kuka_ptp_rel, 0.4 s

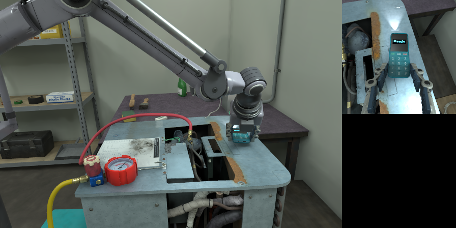R joints -8 67 128 34 78 108, 640 219 34, 14 57 -81, 97 -24 0, 51. Camera 418 -401 332, 2 94 -33, 100 -4 -5

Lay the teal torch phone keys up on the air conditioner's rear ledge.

PTP_REL {A1 -1.27, A2 1.03, A3 -1.35, A4 -4.85, A5 1.27, A6 2.26}
GRIP(46.7)
